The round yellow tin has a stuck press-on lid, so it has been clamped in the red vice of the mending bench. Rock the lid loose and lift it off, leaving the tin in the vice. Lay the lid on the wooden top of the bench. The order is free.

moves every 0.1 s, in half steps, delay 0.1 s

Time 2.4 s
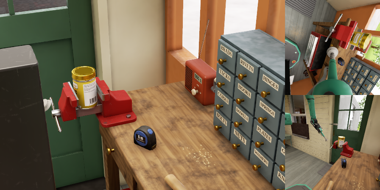C528 R417678566553577534547439564040e388547523

R501524508495496496500
hold
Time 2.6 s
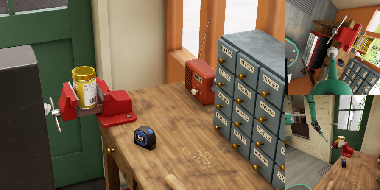C528 R417683568555576533544439566040e386553525

R503500500
hold
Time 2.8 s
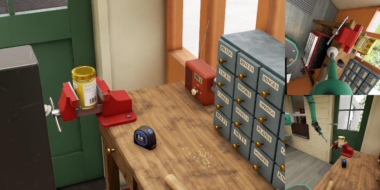C528 R417683568555577533544440567040e386554526

hold
R503500500500500500500
hold
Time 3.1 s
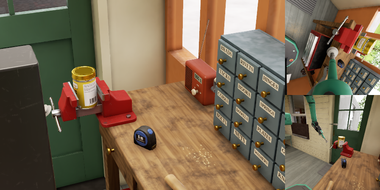C528 R417683568555577533544440567040e386554526

R510502500
R520504501
